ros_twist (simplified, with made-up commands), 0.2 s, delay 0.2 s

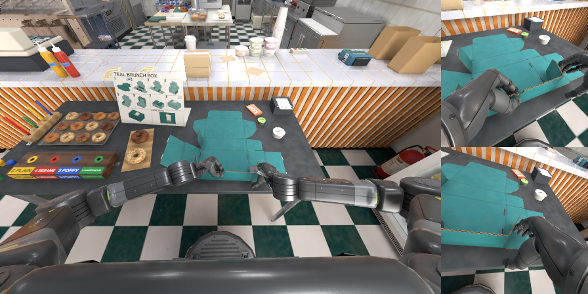R 373 -170 49, 12 31 -94, 92 -39 -1, 69, tips 15 4 124, 21 88 126, 4 89 125, -12 89 122, -28 91 108. L 387 -12 63, -11 -57 -81, -99 14 4, 0, tips 17 -38 122, 21 -50 124, 5 -50 124, -12 -50 121, -27 -49 109. Base. Head -1 51. Camera 66 -2 655, 62 -1 -78, -2 -100 0

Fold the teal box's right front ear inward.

right_twist: {linear: {x: -0.076, y: 0.143, z: -0.013}, angular: {x: 0.26, y: -0.10, z: 0.02}}
right_gripper: {position: 0.070}
right_thumb: {thumb_x: 0.000, thumb_y: 0.000, thumb_z: 0.000}
right_index: {index_x: 0.000, index_y: 0.005, index_z: 0.000}
right_middle: {middle_x: 0.000, middle_y: 0.000, middle_z: 0.000}
right_ring: {ring_x: 0.000, ring_y: 0.000, ring_z: 0.000}
right_little: {little_x: 0.000, little_y: 0.000, little_z: 0.000}
left_twist: {linear: {x: 0.000, y: 0.000, z: 0.000}, angular: {x: 0.00, y: 0.00, z: 0.00}}
left_gripper: {position: 0.000}
left_thumb: {thumb_x: 0.000, thumb_y: 0.000, thumb_z: 0.000}
left_index: {index_x: 0.000, index_y: 0.000, index_z: 0.000}
left_middle: {middle_x: 0.000, middle_y: 0.000, middle_z: 0.000}
left_ring: {ring_x: 0.000, ring_y: 0.000, ring_z: 0.000}
left_little: {little_x: 0.000, little_y: 0.000, little_z: 0.000}
cmd_vel: {linear: {x: 0.000, y: 0.000}, angular: {z: 0.00}}
head: {pan: 0.00, tilt: 0.00}
